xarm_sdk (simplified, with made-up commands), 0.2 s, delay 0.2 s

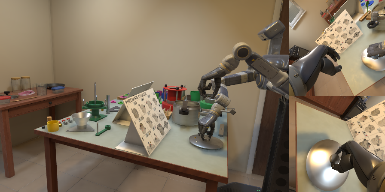R 369 327 34, 0 0 -100, 68 73 0, 19, tips 15 23 124, 16 71 125, 6 44 71, -10 40 63, -21 39 57. L 380 494 313, 0 0 -100, -98 21 0, 21, tips 15 -29 124, 24 -65 125, 6 -65 126, -10 -40 66, -22 -39 60. Base. Camera 368 1457 493, 32 -92 -21, -94 -33 4
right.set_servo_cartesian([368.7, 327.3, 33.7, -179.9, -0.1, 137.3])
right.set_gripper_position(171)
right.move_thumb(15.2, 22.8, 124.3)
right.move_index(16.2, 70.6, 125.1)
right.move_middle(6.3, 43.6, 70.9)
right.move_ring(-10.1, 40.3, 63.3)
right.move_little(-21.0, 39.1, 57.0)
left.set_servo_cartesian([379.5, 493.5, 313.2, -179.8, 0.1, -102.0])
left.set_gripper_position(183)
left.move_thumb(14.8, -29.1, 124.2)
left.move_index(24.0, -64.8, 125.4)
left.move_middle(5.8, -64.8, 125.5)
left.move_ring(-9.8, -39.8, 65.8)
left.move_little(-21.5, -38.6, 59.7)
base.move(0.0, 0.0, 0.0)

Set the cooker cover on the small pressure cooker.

right.set_servo_cartesian([368.4, 327.8, 41.5, -179.9, -0.1, 137.3])
right.set_gripper_position(35)
right.move_thumb(18.3, 56.9, 111.3)
right.move_index(20.1, 37.2, 112.2)
right.move_middle(6.3, 43.6, 65.9)
right.move_ring(-10.1, 40.3, 59.7)
right.move_little(-20.5, 39.6, 54.2)
left.set_servo_cartesian([379.3, 493.4, 313.3, -179.8, 0.1, -101.9])
left.set_gripper_position(187)
left.move_thumb(14.7, -29.2, 124.3)
left.move_middle(5.8, -64.7, 125.6)
left.move_ring(-9.9, -40.3, 65.5)
left.move_little(-21.1, -39.1, 59.4)
